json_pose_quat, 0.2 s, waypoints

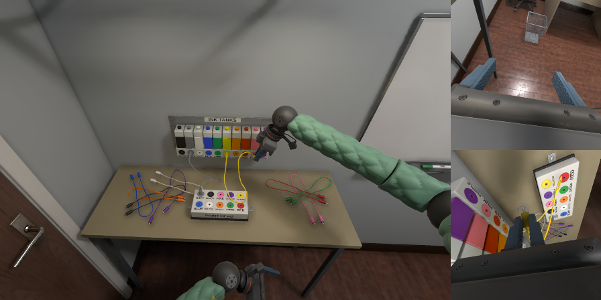R 804 -98 1077, 5 38 -93, -99 12 0, 13. L 404 -168 812, 0 -86 -50, -100 0 0, 100. Base. Camera 147 1 1673, 76 3 -65, 4 -100 0
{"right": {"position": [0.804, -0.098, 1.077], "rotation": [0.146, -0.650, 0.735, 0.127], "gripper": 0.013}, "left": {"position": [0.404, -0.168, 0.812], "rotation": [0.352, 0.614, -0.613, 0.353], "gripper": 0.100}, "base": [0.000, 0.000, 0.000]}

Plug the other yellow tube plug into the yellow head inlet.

{"right": {"position": [0.787, -0.057, 1.065], "rotation": [0.227, -0.596, 0.750, 0.174], "gripper": 0.000}, "left": {"position": [0.403, -0.168, 0.812]}}
